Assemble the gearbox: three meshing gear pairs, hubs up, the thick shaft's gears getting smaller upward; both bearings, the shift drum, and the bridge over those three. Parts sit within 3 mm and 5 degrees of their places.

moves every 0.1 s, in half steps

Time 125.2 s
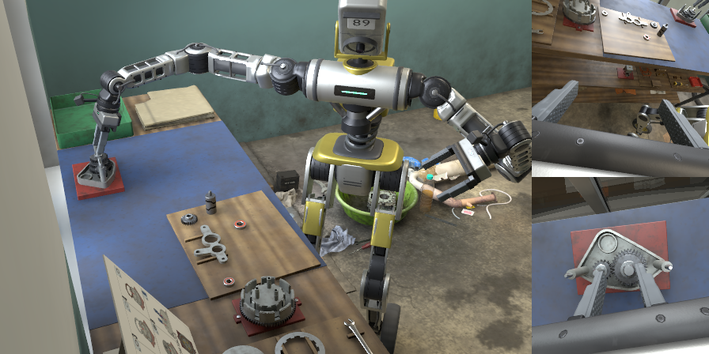C532 R368726655468593484455500589040e444673706 L598701560418557501490484598110e670717607

R573492437500494500500
R583506431500494500500
R583512429501494498500e501502502
R583516429501494498500e496512493
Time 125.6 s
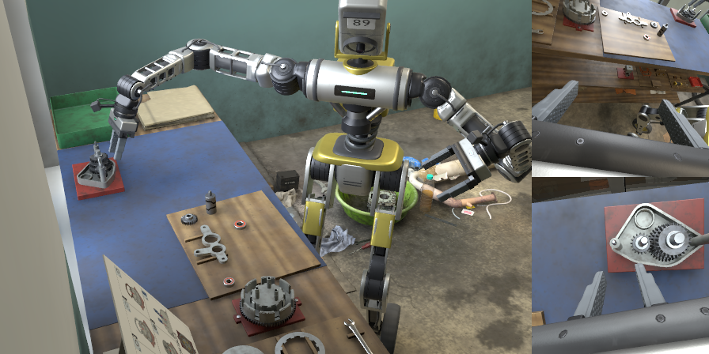C532 R385726641469593483451500587040e445671708 L598701560418557501490484598110e670717607

R582516427499492498500
R581516429501492498500
R583516431501494498500
R583516429500494500500
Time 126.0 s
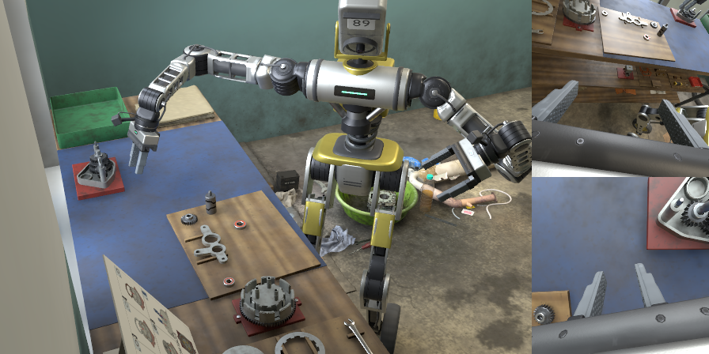C532 R403729625470594482447500585040e443675704 L598701560418557501490484598110e670717607

R581516429500494500500
R581516429501494498500
R581516429501492498500
R581516429499492498500
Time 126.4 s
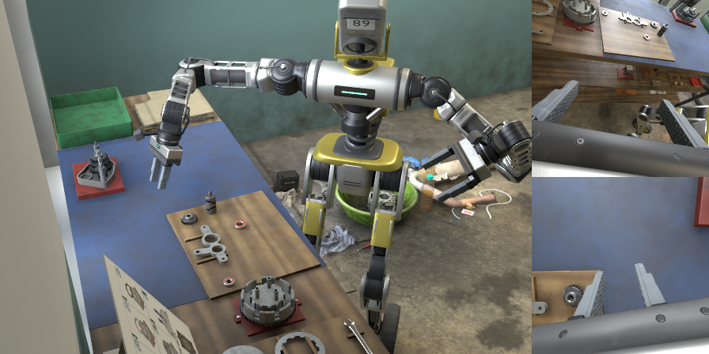C532 R421733610472594481443500582040e440682693 L598701560418557501490484598110e670717607

R581518431498494499500e493532432
R577522436500494500500e498532429
R567522441500494500500
R548526461501496498500
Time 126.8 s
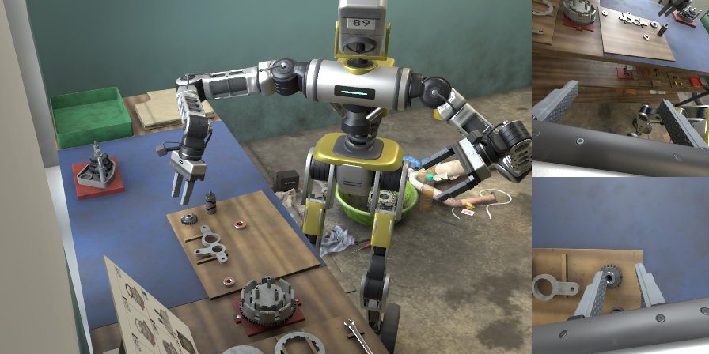C532 R438737596473594479439500579040e439690678 L598701560418557501490484598110e670717607

R527522478
R511512490500498500500
R503504497
hold
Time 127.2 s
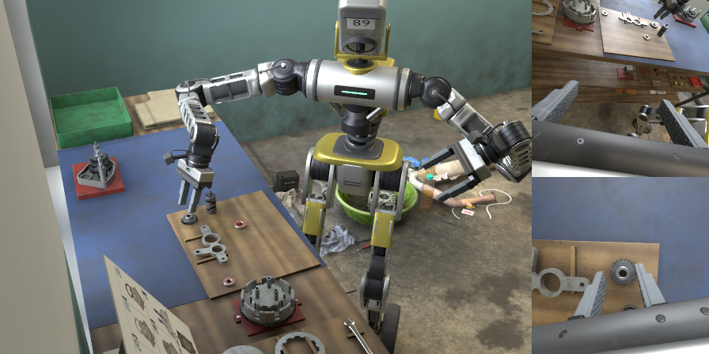C532 R441740593473594479438500578040e440692675 L598701560418557501490484598110e670717607

hold
R500508500
R500518500
R500528500
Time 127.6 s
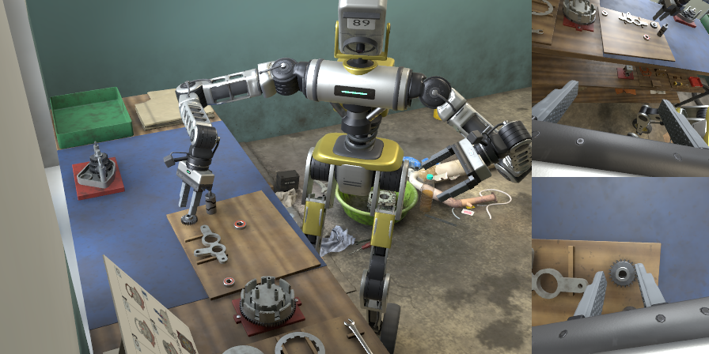C532 R441743593473594479438500578040e440693675 L598701560418557501490484598110e670717607

R500534500
R499528502
R498518499
hold
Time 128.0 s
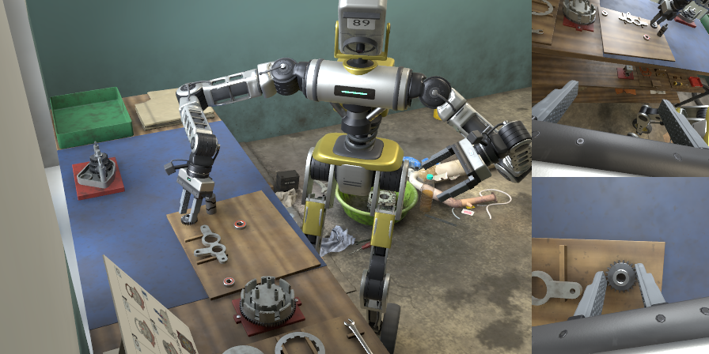C532 R441748593473594479438500578040e440694675 L598701560418557501490484598110e670717607

R500502500
R500500500500500500460
hold
hold
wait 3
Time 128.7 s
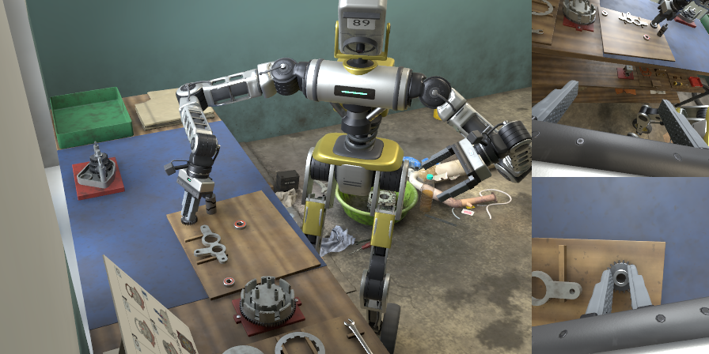C532 R441748593474594479438500578021e440694675 L598701560418557501490484598110e670717607

R499482502500502500500
R495462505500504500500
R474442520500508500500
R451434537500510500500
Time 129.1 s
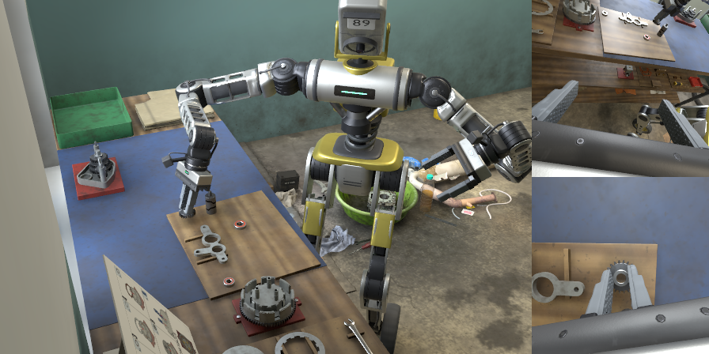C532 R439741595473594480440500580021e440692677 L598701560418557501490484598110e670717607

R430442552500512500500
R420458559500512500500
R417470563500512500500
R416476565500514500500
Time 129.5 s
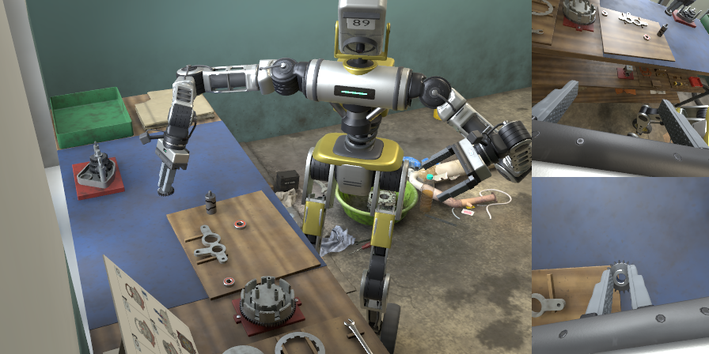C532 R422731607471594482448500585021e439684689 L598701560418557501490484598110e670717607

R415478564500514500500
R415480562500512500500
R415480564502512501500
R415480564499514502500
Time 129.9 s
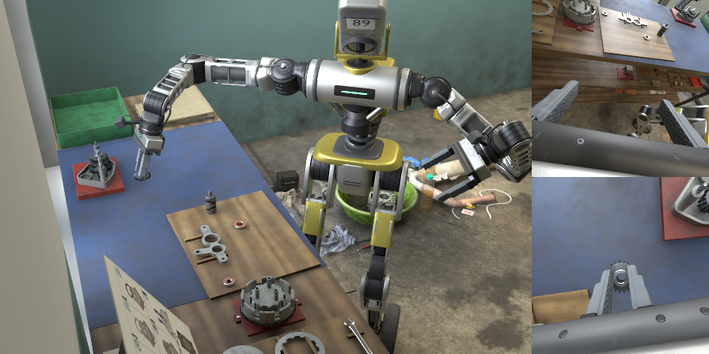C532 R403726621470594485456500590021e441678698 L598701560418557501490484598110e670717607

R415480564499514502500
R415480564500512500500
R415482564500512500500
R415486564499512502500
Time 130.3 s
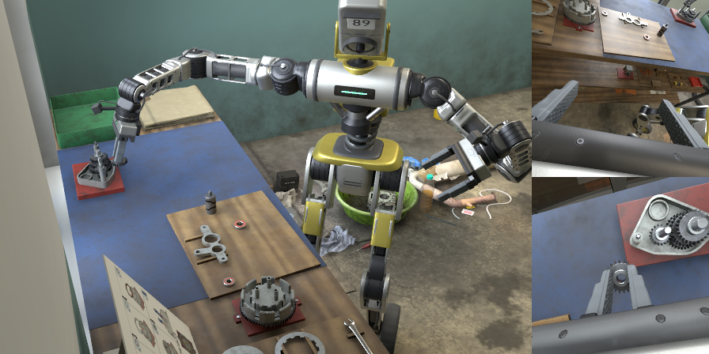C532 R384722635469594488465501594021e442676701 L598701560418557501490484598110e670717607

R419492561501512502500
R430498554502512501500
R451508537500508500500
R472514519500506500500
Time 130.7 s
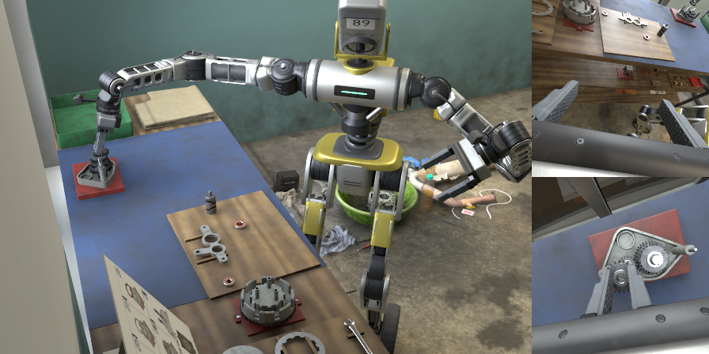C532 R369722646468594490473501596021e441678698 L598701560418557501490484598110e670717607

R490510508
R498504501
hold
hold
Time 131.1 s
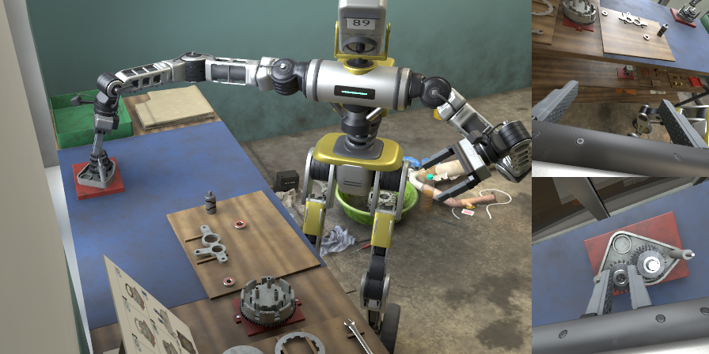C532 R368724647468594491474501597021e441678698 L598701560418557501490484598110e670717607

R500506500
R500514500500498500500
R502518501
R502518501
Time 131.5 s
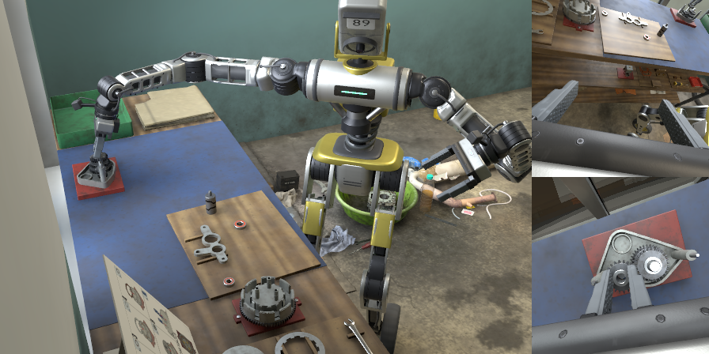C532 R368727647468594491473500596021e441678698 L598701560418557501490484598110e670717607

R500520500
R500524500
R500522500
R500518500
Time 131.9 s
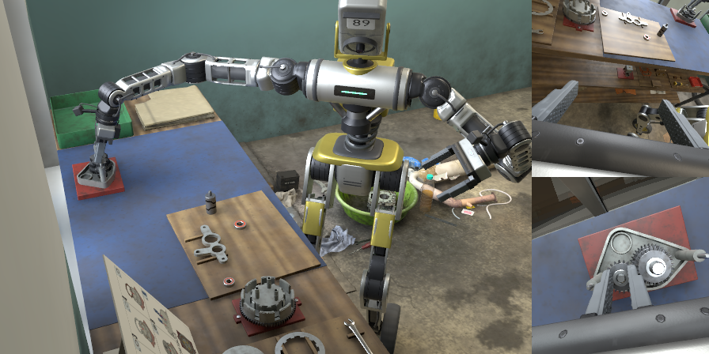C532 R368732647468594491473501596021e441678698 L598701560418557501490484598110e670717607

R502514501
R500512500
R500508500
hold
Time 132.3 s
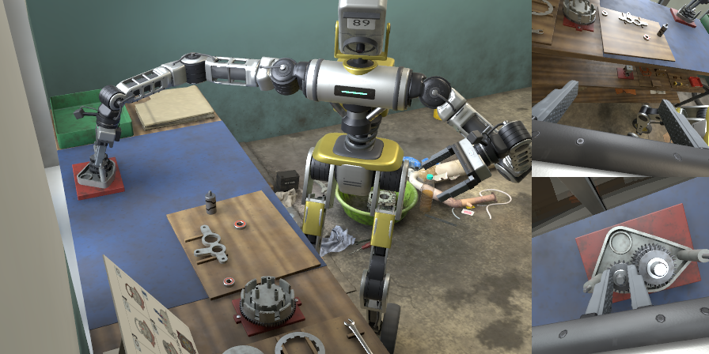C532 R368734647468594491473501596021e441678698 L598701560418557501490484598110e670717607

hold
R500502500500500500510
R500502500500500500508
hold
hold
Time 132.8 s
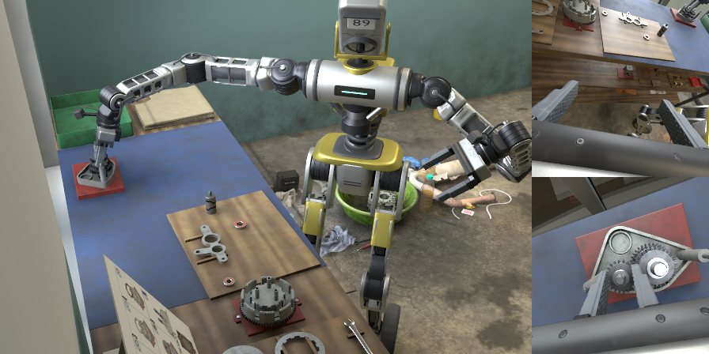C532 R368734647468594491473500596031e441678698 L598701560418557501490484598110e670717607

hold
hold
hold
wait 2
R500482500
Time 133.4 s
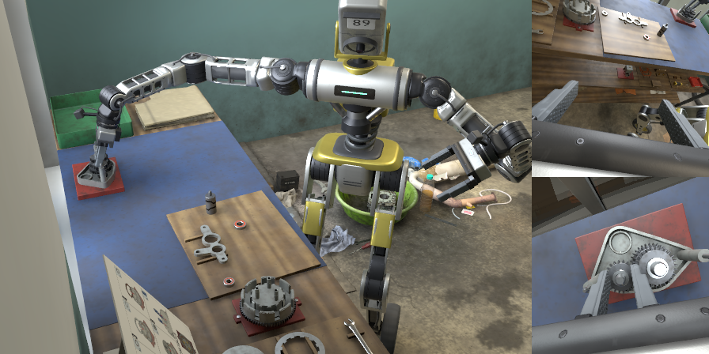C532 R368734647468594491473500596029e441678698 L598701560418557501490484598110e670717607

R505462497500500500524
R522452489500496500500
R544456476500490500500
R569472460501486498500
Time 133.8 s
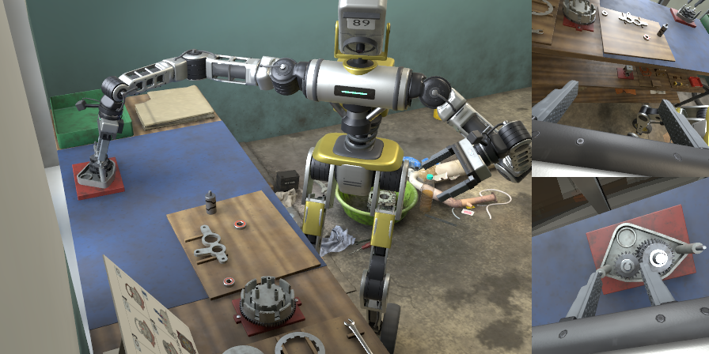C532 R373725644468594489470500595053e442676701 L598701560418557501490484598110e670717607

R589486447501484498500
R598498443500484500500e505494520
R598502443500484500500
R598504443501482498500
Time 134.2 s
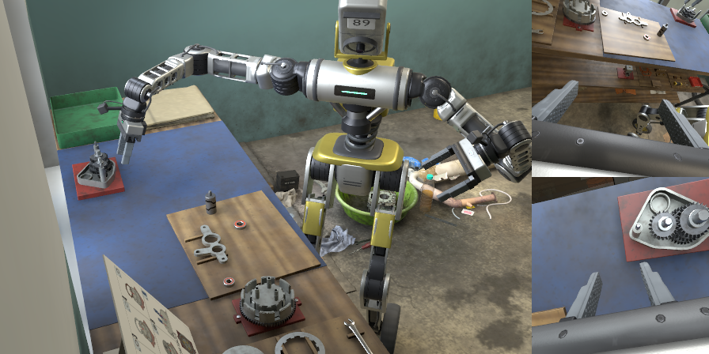C532 R393723633469594486459500591053e443674705 L598701560418557501490484598110e670717607

R600508444501482498500
R598508441498482499500
R598508441500484500500
R598508443501484498500
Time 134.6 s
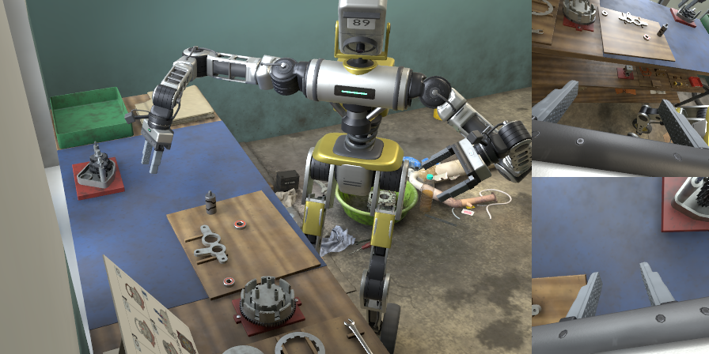C532 R415725620471594482447500585053e442676701 L598701561418557501490484598110e670717607

R598508443501482498500
R598506443501482498500
R600506442500482500500
R598506441500484500500
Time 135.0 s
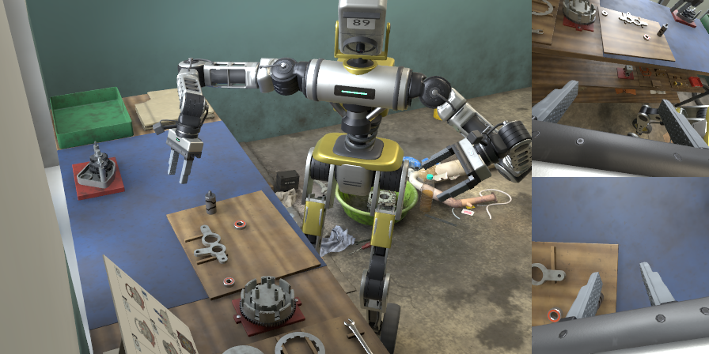C532 R436726608474594479436500577053e440682691 L598701560418557501490484598110e670717607

R598506443500484500500
R598508443500482500500
R598510443501482498500e506532415
R597518445501484498500e513530414
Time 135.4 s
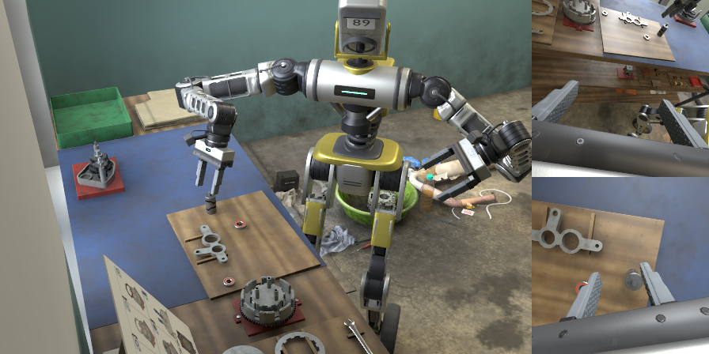C532 R458728596477594476427500568053e440691673 L598701560418557501490484598110e670717607

R593528448500484500500e517532420
R580546455500484500500
R564558463500484500500
R539554479498488499500
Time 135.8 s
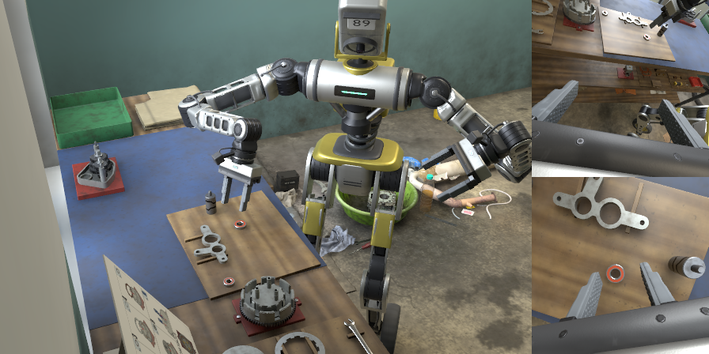C532 R476737586480594474419499559053e444698658 L598701560418557501490484598110e670717607

R515540492498494499500
R502522499
R500506500500498500500
R500500500
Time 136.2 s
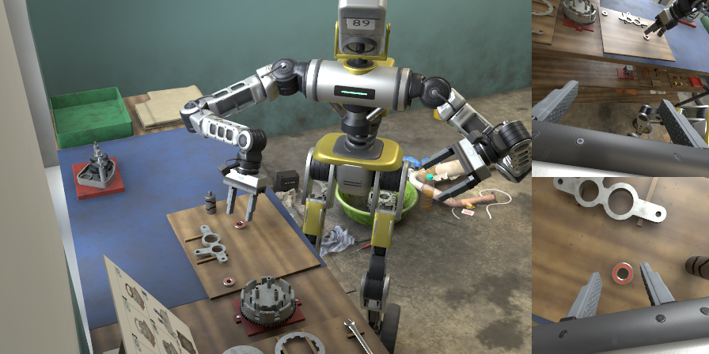C532 R478743585481594473418500557053e445701657 L598701560418557501490484598110e670717607

hold
hold
R500508500
R500518500
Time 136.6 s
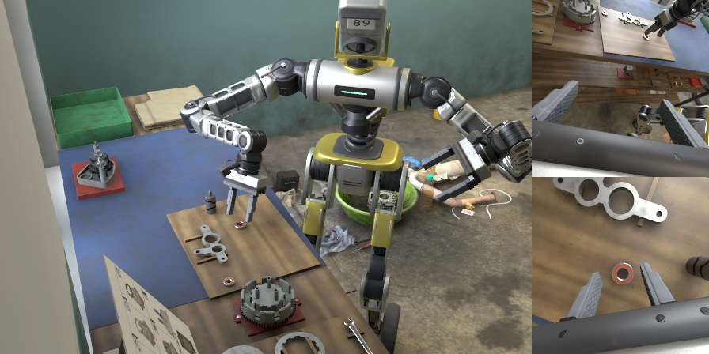C532 R478744585481594473417500556053e445701657 L598701560418557501490484598110e670717607

R500528500
R500532500
R500528500
R500520500
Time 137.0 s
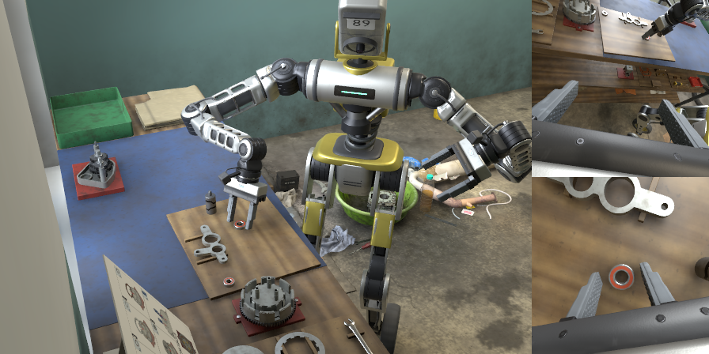C532 R478750585481594473417500556053e446703658 L598701560418557501490484598110e670717607

hold
hold
R500500500501500498460
R500500500501500498460
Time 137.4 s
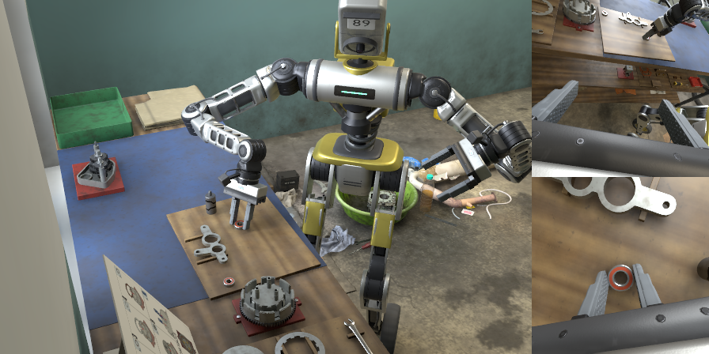C532 R478751585482594473417500556034e446703658 L598701560418557501490484598110e670717607

R500500500500500500466
hold
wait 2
R499482502500502500500
R497458503500504500500
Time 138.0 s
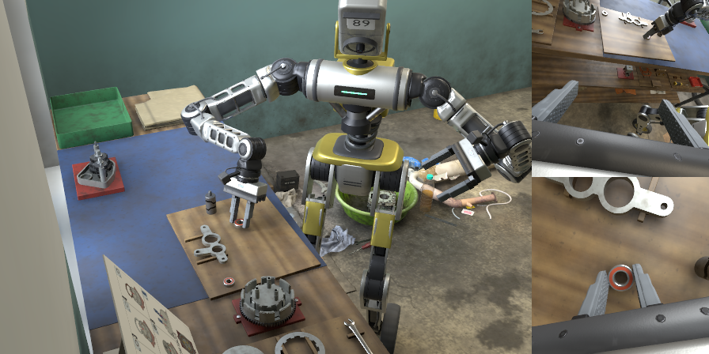C532 R478748585481594473418500557034e446703658 L598701560418557501490484598110e670717607

R485430508500508500500
R470414519500510500500
R448420534500512500500
R432436546500512500500
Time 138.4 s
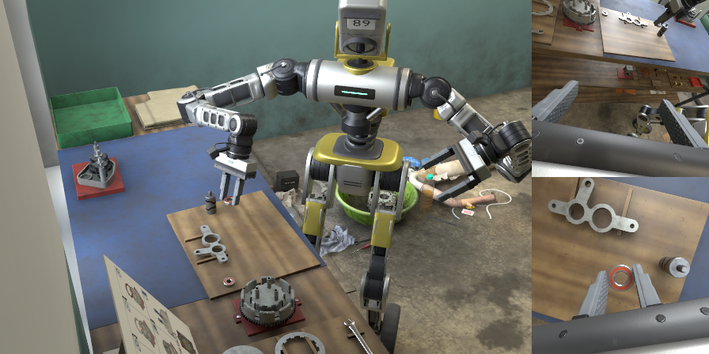C532 R469731591479594474423501563034e443696662 L598701560418557501490484598110e670717607

R420456553500512500500
R413472555502512501500
R408486558502512501500
R407492560500514500500
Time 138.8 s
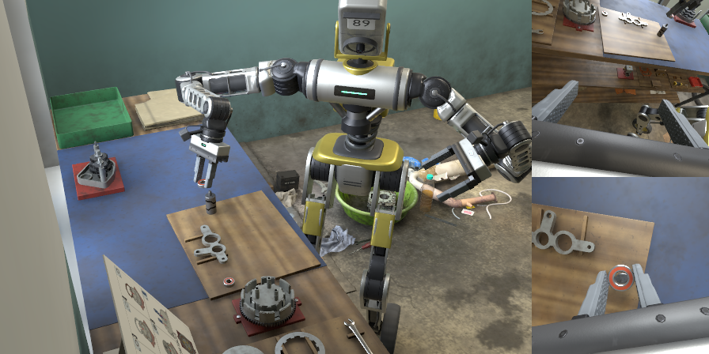C532 R450726603477594476429500570034e439688680 L598701560418557501490484598110e670717607

R407496560500514500500
R407496560500512500500
R407494560500512500500
R409494561500512500500
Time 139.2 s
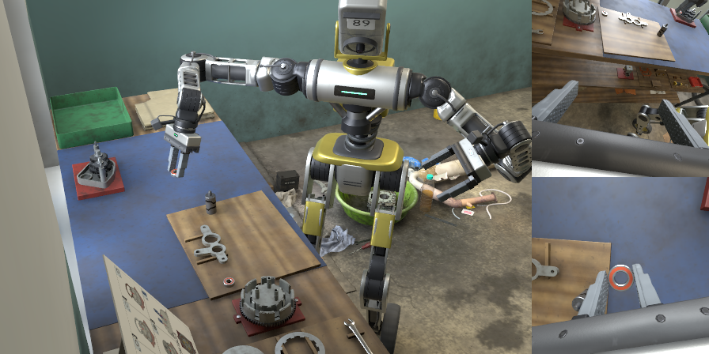C532 R429725616475594479436501577034e441678698 L598701560418557501490484598110e670717607

R409494561500512500500
R407496560500514500500
R407496560501514502500
R409494561501512502500e512488526
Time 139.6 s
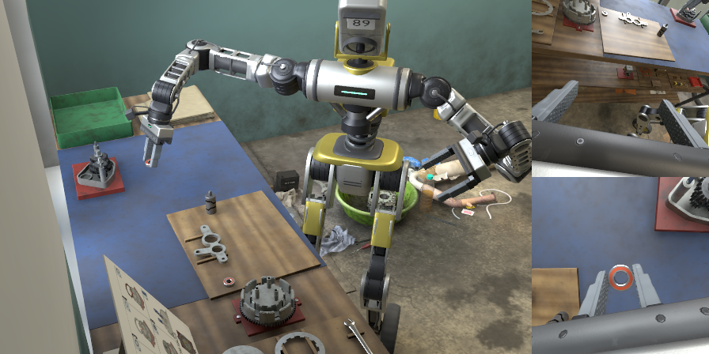C532 R409724629473594482444500583034e445671707 L598701560418557501490484598110e670717607

R409494561500512500500
R407494560500512500500
R407496560500512500500
R409496561499514502500
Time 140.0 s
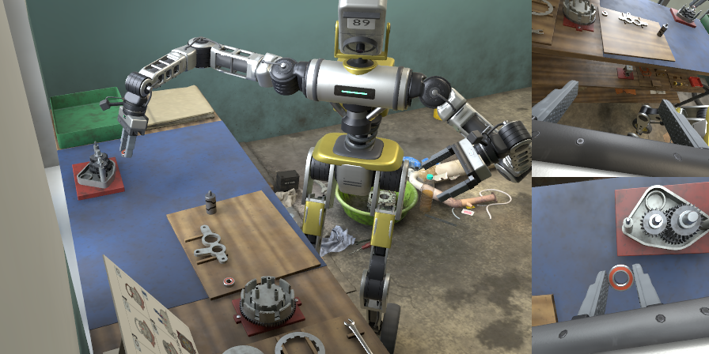C532 R389723642472595484452501587034e446670710 L598701560418557501490484598110e670717607

R409496561499514502500
R410498559502512501500
R415506556502512501500
R423512550499510502500
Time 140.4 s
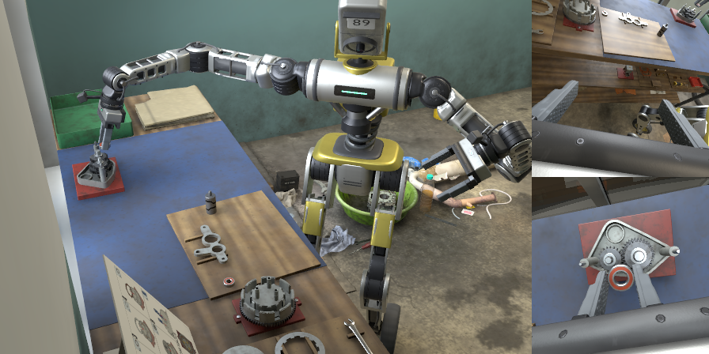C532 R370723655471595487460501592034e444672706 L598701560418557501490484598110e670717607

R447516536499508502500
R471518517
R488512505502502501500
hold
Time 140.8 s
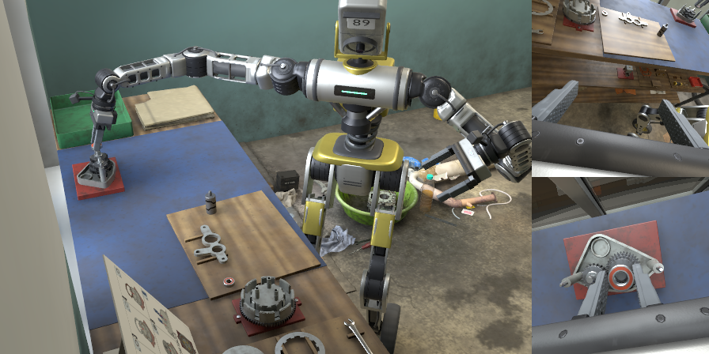C532 R364726658470595488463500593034e442675702 L598701560418557501490484598110e670717607

hold
hold
hold
R500508500
R500516500
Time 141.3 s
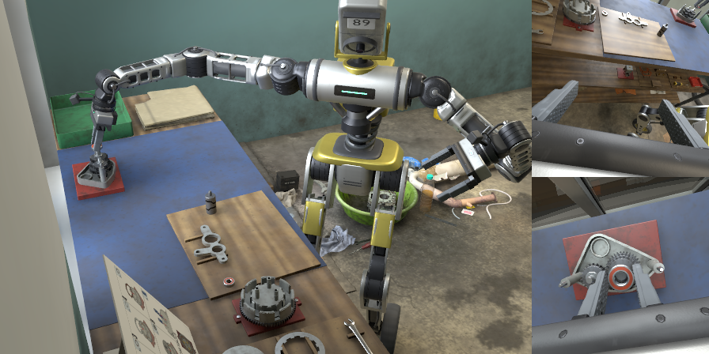C532 R364727658470595488463500593034e442675702 L598701560418557501490484598110e670717607

R500518500
R501518498
R501518498
R500516500
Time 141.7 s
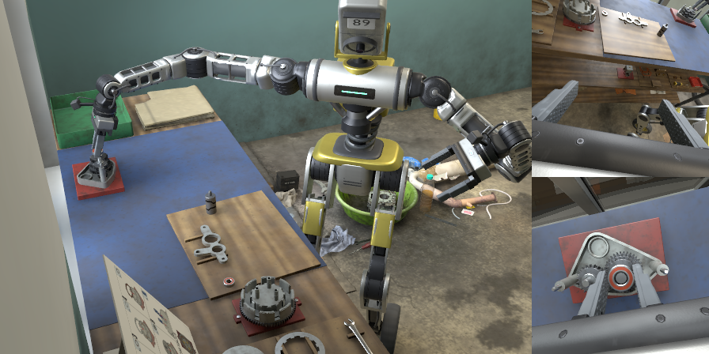C532 R364731658470595488463500593034e442675702 L598701560418557501490484598110e670717607

R500510500
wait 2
R500502500500500500510
R500502500500500500508
hold
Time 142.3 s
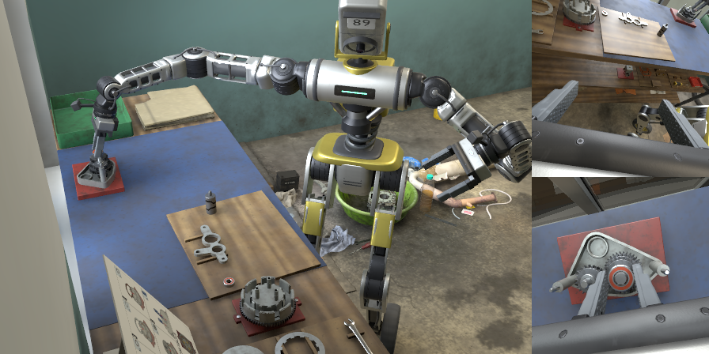C532 R364732658470594488463500593034e442675702 L598701560418557501490484598110e670717607

hold
hold
hold
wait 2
R500482500
